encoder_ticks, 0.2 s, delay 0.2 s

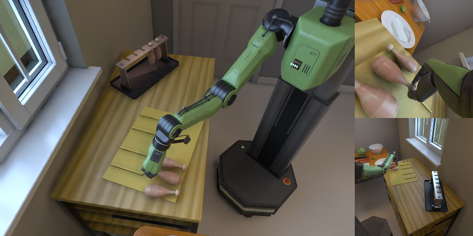R joints 50 -1 51 -66 -39, 730 -173 54, 8 -37 -92, 85 51 -14, 9, tips 15 30 124, 15 64 125, 7 44 66, -10 41 58. Torso joints 720. Base. Camera 973 243 913, -44 -48 -76, -75 67 1
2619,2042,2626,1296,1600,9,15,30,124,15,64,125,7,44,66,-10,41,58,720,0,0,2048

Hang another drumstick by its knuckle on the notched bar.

2641,2016,2705,1178,1636,0,16,38,123,16,56,124,7,44,65,-10,42,57,720,0,0,2048
